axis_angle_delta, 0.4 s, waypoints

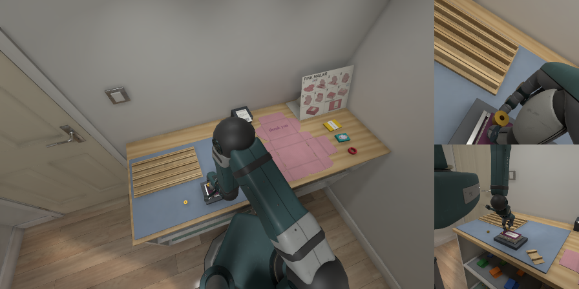R 262 377 72, -14 17 -97, 74 67 1, 8, tips 17 31 123, 16 65 125, 6 44 65. Base. Head 26 57. Camera 3 204 955, 48 24 -84, 44 -90 0

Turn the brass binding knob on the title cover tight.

position: -0.1 0.1 0.0; rotation: -0.27 -0.55 0.79 52.5; gripper: 0.6; thumb: 0.0 0.0 0.0; index: 0.0 -0.2 0.0; middle: 0.0 0.0 0.5
base: 0.0 0.0 0.0
head: -0.1 0.0
